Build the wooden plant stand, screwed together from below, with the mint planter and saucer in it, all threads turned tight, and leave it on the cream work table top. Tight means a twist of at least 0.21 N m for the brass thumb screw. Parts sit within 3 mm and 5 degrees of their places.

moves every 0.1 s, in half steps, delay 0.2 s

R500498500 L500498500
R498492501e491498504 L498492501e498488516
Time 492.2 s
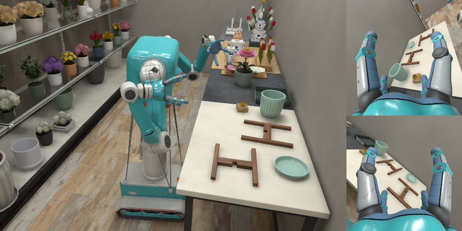C529 R513616514597507523521526406126t500427623i572500623m500572623r428500623e489677510 L573612645521506402403490478126t500573623i573500623m500427623r427500623e541672725

R498478501e477490509 L497476499e497462538
R496462501e474474508 L496460501e496436551
R497450499e501454497 L498450501e497426548
R499446498e518446490 L500448500e497426541
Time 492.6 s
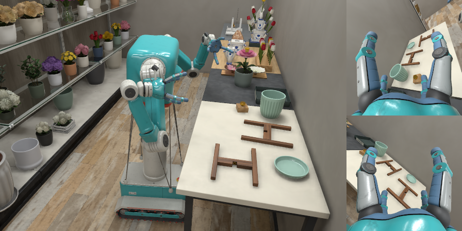C529 R513614514597507523521526406126t500427623i572500623m500572623r428500623e487676511 L573610645521507402403490478126t500573623i573500623m500427623r427500623e541668729

R500450500e514450495 L502452499e495430535
R498462501e507462510 L500462500e488438532
R498478501e505478514 L498480501e486456529
Le491480518
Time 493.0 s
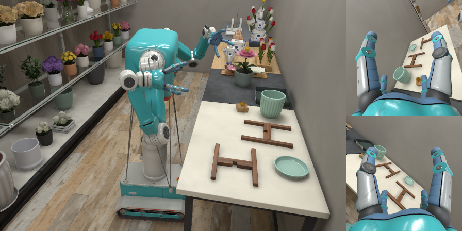C529 R512602514597507523521526406126t500427623i572500623m500572623r428500623e487665509 L573598645521507402403490479126t500573623i573500623m500427623r427500623e541652738

hold
R499498498 L500496500
hold
hold
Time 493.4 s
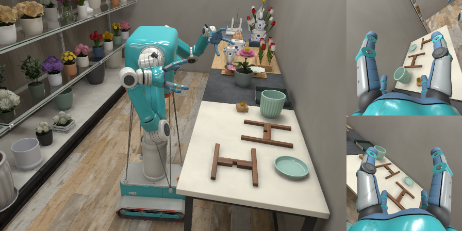C529 R513601514597507523521526406126t500427623i572500623m500572623r428500623e488663511 L573597645521507402403490479126t500573623i573500623m500427623r427500623e539646742

B497500497
B490500490
B480500480
R490496500 B470500469
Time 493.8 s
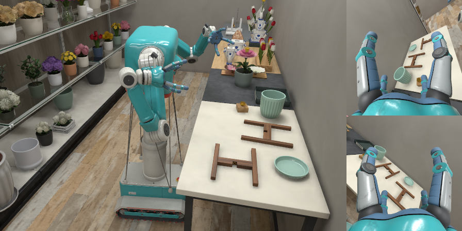C529 R512601514597508523520526406126t500427623i572500623m500572623r428500623e487663511 L572597645521507402403490479126t500573623i573500623m500427623r427500623e539646742

B460500459
L496496498 B452500449
R496498501 B445500440
B440500431
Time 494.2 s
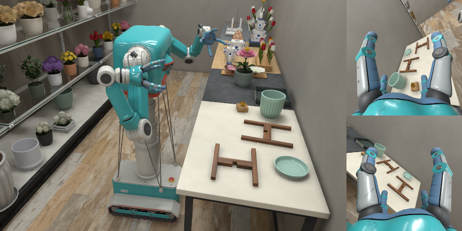C529 R487601514599507515513526404126t500427623i572500623m500572623r428500623e467662513 L558597640513507401401490487126t500573623i573500623m500427623r427500623e534646740

B435500423
L498498501 B433501416
B432501411
B433501411
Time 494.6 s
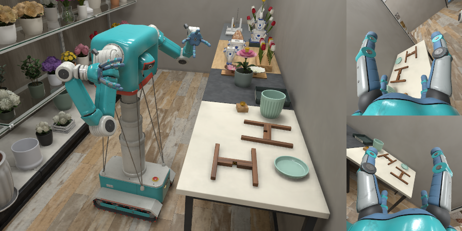C529 R444601519600507500499526403126t500427623i572500623m500572623r428500623e426662521 L533597633498506400401490501126t500573623i573500623m500427623r427500623e524646735

B434501412
B438501416
B444500421
B451500427
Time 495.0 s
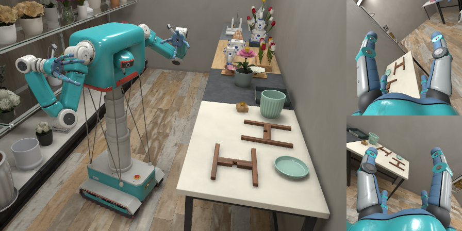C529 R401601530598507484483526405126t500427623i572500623m500572623r428500623e377662537 L507597627481506402402490518126t500573623i573500623m500427623r427500623e514646730

B460500436
B469500446
B478500457
B488500470
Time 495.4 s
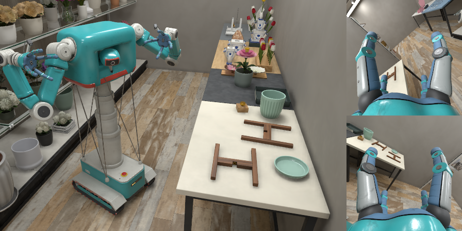C529 R362601546595507468468526409126t500427623i572500623m500572623r428500623e343662555 L483596625466506406406490533126t500573623i573500623m500427623r427500623e507646725

R504498499 L503498501 B498500481
L504500499 B508500486
R505498497 B517500486
R503498498 B525500484
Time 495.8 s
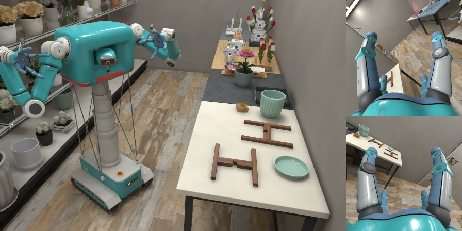C529 R351601550592507462461526411126t500427623i572500623m500572623r428500623e330663562 L477597621460506409409490540126t500573623i573500623m500427623r427500623e507646720

B532500482
L502498499 B540500477
R500498500 B547499471
B554499463
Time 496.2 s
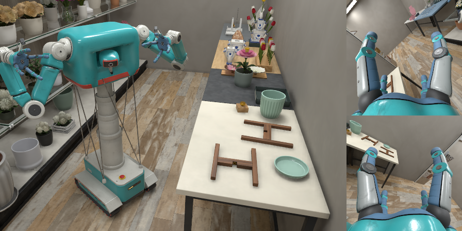C529 R352601545589507455455526414126t500427623i572500623m500572623r428500623e331663560 L483597607453506412412490546126t500573623i573500623m500427623r427500623e518646705

R499498498 L501498497 B558498458
B563497454
L499498498 B567496452
B569496452
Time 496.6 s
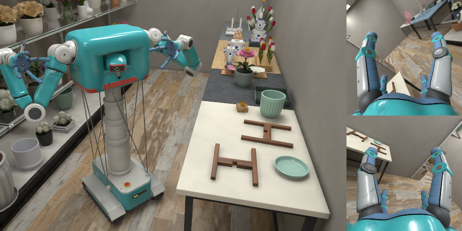C529 R355601535583507445445526421126t500427623i572500623m500572623r428500623e336662552 L492597580443506418418490557126t500573623i573500623m500427623r427500623e538646675

B570495452
B571494455
B570494459
B569494462
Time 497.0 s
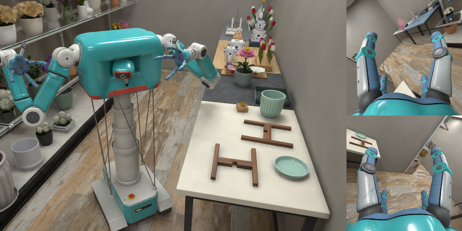C529 R355601522572507431432525431126t500427623i572500623m500572623r428500623e339662542 L498597543429506429429490570126t500573623i573500623m500427623r427500623e559646629

B567493467
B564493472
B558493475
B553493480
